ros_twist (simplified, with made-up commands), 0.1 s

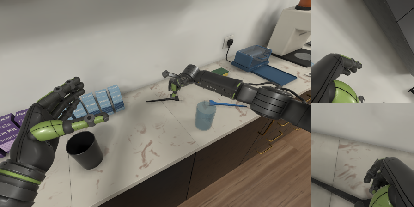R 755 -102 35, 12 26 -96, 93 -37 1, 22, tips 16 21 107, 17 73 107, 6 44 75, -10 40 66, -22 39 60. L 454 261 382, 22 -97 6, -96 -23 -14, 96, tips 15 12 123, 21 -106 124, 4 -106 125, -13 -107 122, -28 -104 102. Camera 193 231 559, 68 -29 -67, -45 -89 -7

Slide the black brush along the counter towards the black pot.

right_twist: {linear: {x: -0.005, y: -0.006, z: -0.018}, angular: {x: 0.00, y: 0.00, z: 0.00}}
right_gripper: {position: 0.017}
right_thumb: {thumb_x: 0.001, thumb_y: 0.050, thumb_z: -0.015}
right_index: {index_x: 0.005, index_y: -0.045, index_z: -0.019}
right_middle: {middle_x: 0.000, middle_y: 0.000, middle_z: -0.021}
right_ring: {ring_x: 0.000, ring_y: 0.000, ring_z: -0.020}
right_little: {little_x: 0.004, little_y: 0.000, little_z: -0.011}
left_twist: {linear: {x: 0.000, y: 0.000, z: 0.000}, angular: {x: 0.00, y: 0.00, z: 0.00}}
left_gripper: {position: 0.096}
left_thumb: {thumb_x: 0.000, thumb_y: 0.000, thumb_z: 0.000}
left_index: {index_x: 0.000, index_y: 0.000, index_z: 0.000}
left_middle: {middle_x: 0.000, middle_y: 0.000, middle_z: 0.000}
left_ring: {ring_x: 0.000, ring_y: 0.000, ring_z: 0.000}
left_little: {little_x: 0.000, little_y: 0.000, little_z: 0.000}
